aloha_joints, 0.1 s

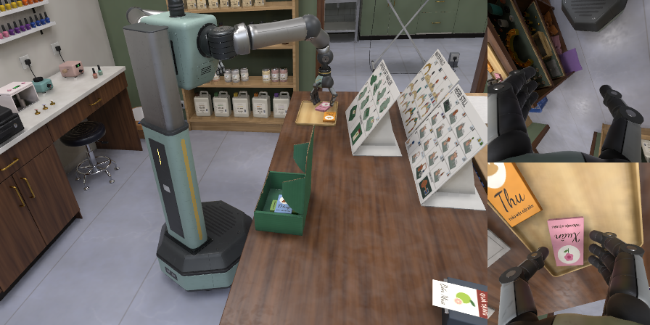R joints 95 37 -124 69 -62 14 29, 624 -350 38, 1 0 -100, -9 100 0, 65, tips 0 -42 145, 23 40 146, 0 40 147, -23 40 146. L joints 104 72 -110 130 -60 13 59, 401 216 156, 0 -44 -90, -1 90 -44, 102, tips 0 61 145, 23 -59 147, 0 -59 147, -23 -60 147. Torso joints 741. Base. Camera -936 -1298 819, 60 60 -53, 67 -74 -8
[1.808, 1.262, -1.914, 2.261, -1.049, 0.224, 1.031, 0.81, 0.000, 0.061, 0.145, 0.023, -0.059, 0.147, 0.000, -0.059, 0.147, -0.023, -0.060, 0.147, 1.665, 0.639, -2.166, 1.199, -1.075, 0.250, 0.512, 0.51, 0.000, -0.042, 0.145, 0.023, 0.040, 0.146, 0.000, 0.040, 0.147, -0.023, 0.040, 0.146, 0.741, 0.000, 0.000, 0.000]

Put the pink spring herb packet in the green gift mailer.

[1.808, 1.263, -1.913, 2.262, -1.049, 0.223, 1.031, 0.81, 0.000, 0.061, 0.145, 0.023, -0.059, 0.147, 0.000, -0.059, 0.147, -0.023, -0.059, 0.147, 1.639, 0.634, -2.164, 1.186, -1.055, 0.240, 0.511, 0.51, 0.000, -0.043, 0.145, 0.023, 0.040, 0.146, 0.000, 0.040, 0.147, -0.023, 0.040, 0.146, 0.742, 0.000, 0.000, 0.000]
